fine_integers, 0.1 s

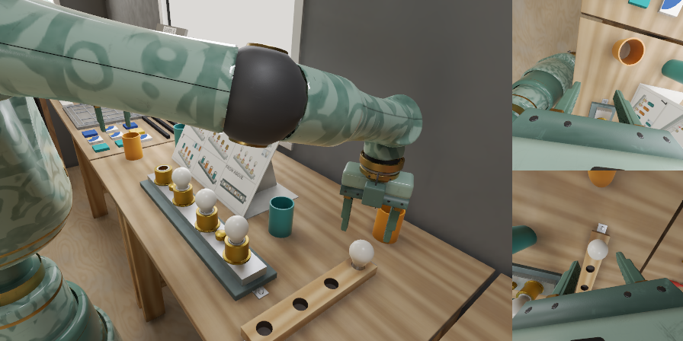R 568 -417 917, 1 0 -100, 49 -87 0, 66. L 328 294 950, 1 0 -100, 100 -1 1, 61. Base. Camera 105 -676 1298, 54 70 -48, 80 -60 2
56756,-41708,91742,30374,7952,83,6571,32764,29427,95007,22277,22046,109,6058,0,0,0

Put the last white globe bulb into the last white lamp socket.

56944,-41841,91194,30289,8001,117,6571,32745,29447,95004,22285,22050,75,6059,1,-15,6
